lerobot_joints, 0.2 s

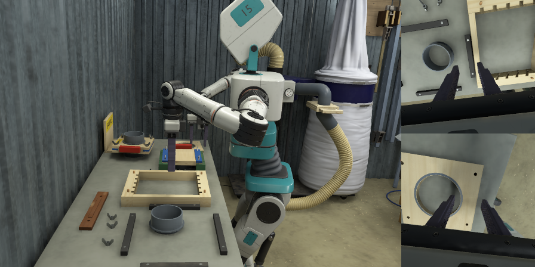R joints 103 74 -123 128 -100 72 -53, 333 -315 22, 0 0 -100, -96 -29 0, 64. L joints 135 95 -120 124 -84 105 44, 309 420 170, 0 0 -100, 22 -98 0, 44. Torso joints 361. Base. Camera 47 1546 608, 14 -95 -27, -99 -16 4
{"right_j1.pos": 103.3, "right_j2.pos": 74.1, "right_j3.pos": -123.2, "right_j4.pos": 127.7, "right_j5.pos": -99.7, "right_j6.pos": 71.6, "right_j7.pos": -52.5, "right_grip.pos": 50, "left_j1.pos": 135.4, "left_j2.pos": 94.8, "left_j3.pos": -120.1, "left_j4.pos": 124.0, "left_j5.pos": -84.1, "left_j6.pos": 104.6, "left_j7.pos": 43.7, "left_grip.pos": 35, "t1.pos": 360.7, "forward.pos": 0.0, "left.pos": 0.0, "turn_left.pos": 0.0}

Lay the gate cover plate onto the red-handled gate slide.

{"right_j1.pos": 102.2, "right_j2.pos": 73.8, "right_j3.pos": -123.5, "right_j4.pos": 127.3, "right_j5.pos": -100.7, "right_j6.pos": 70.5, "right_j7.pos": -52.2, "right_grip.pos": 50, "left_j1.pos": 135.3, "left_j2.pos": 94.8, "left_j3.pos": -120.1, "left_j4.pos": 123.9, "left_j5.pos": -84.1, "left_j6.pos": 104.6, "left_j7.pos": 43.7, "left_grip.pos": 35, "t1.pos": 360.7, "forward.pos": -0.2, "left.pos": 0.0, "turn_left.pos": 0.0}
